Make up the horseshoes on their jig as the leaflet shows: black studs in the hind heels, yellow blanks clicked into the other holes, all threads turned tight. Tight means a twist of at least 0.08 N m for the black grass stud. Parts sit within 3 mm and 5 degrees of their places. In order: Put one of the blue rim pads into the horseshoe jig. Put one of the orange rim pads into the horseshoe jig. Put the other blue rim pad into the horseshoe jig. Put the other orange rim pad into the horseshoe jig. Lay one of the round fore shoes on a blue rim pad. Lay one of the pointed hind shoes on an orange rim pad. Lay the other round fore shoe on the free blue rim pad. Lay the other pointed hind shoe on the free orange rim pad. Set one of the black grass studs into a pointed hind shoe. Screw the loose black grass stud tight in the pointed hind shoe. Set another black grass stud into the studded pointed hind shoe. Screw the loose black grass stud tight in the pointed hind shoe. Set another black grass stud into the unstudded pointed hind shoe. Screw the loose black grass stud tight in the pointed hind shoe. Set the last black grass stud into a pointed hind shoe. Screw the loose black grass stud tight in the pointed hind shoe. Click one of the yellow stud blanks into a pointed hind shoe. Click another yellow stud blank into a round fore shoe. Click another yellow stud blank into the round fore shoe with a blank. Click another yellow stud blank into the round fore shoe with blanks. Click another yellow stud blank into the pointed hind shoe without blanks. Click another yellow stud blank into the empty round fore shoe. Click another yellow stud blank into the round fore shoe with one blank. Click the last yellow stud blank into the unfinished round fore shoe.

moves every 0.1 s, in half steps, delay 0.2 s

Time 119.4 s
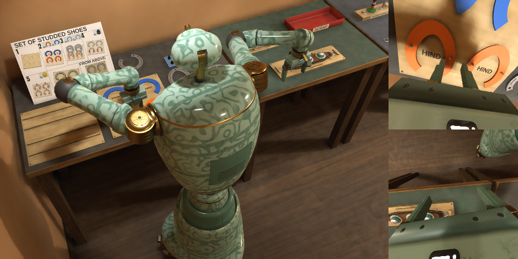C550 R608803584501600500413500450110e538760597 L428816548500600501593499538038e378736499

L605496559500556500500
L611498561500558500500
L613500560501560498500
L610500560501558498500
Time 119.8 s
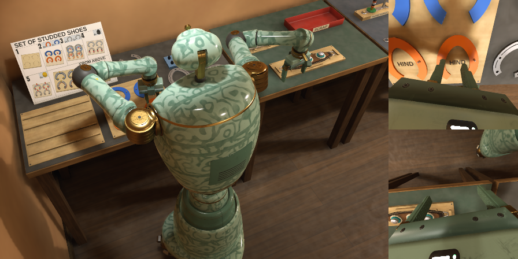C550 R608803584501600500413500450110e538760597 L448815560500600500600500502038e393738518

L607500561503558500500
L597504553503550500500
L574512541503538500500
L546518525501526498500
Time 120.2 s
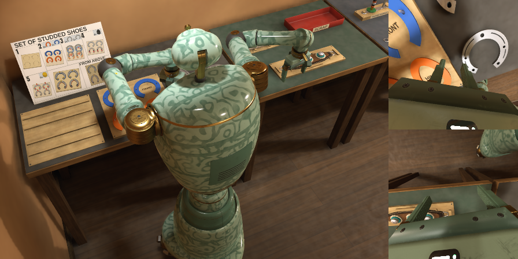C550 R608803584501600500413500450110e538760597 L470816573500600500592500461038e414744532

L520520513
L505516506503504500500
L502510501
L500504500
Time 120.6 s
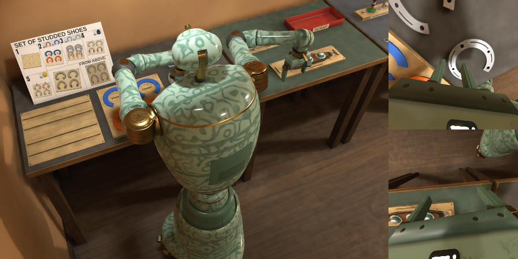C550 R608803584501600500413500450110e538760597 L477820577500600500587500450038e421748534

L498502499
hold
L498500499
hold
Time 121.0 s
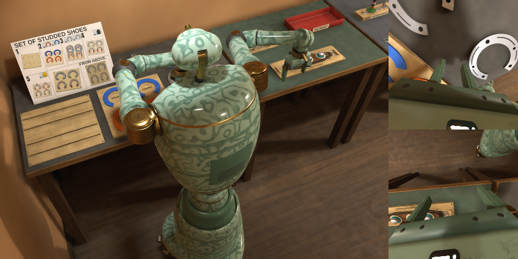C550 R608803584501600500413500450110e538760597 L477821577500600500587500450038e421749534

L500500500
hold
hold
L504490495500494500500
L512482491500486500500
